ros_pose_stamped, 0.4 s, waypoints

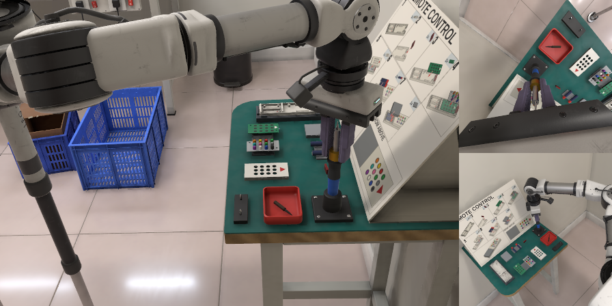R 782 -98 126, 0 0 -100, -79 61 0, 19. Base. Camera 669 -721 570, -7 81 -58, 100 4 -7
pose: {position: {x: 0.7818, y: -0.0980, z: 0.1263}, orientation: {x: 0.443, y: -0.897, z: 0.000, w: 0.000}}
gripper: {position: 0.0188}
base: {forward: 0.0000, left: 0.0000, turn_left: 0.000}

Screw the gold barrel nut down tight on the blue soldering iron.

pose: {position: {x: 0.7818, y: -0.0979, z: 0.1263}, orientation: {x: 0.443, y: -0.896, z: 0.000, w: 0.000}}
gripper: {position: 0.0338}
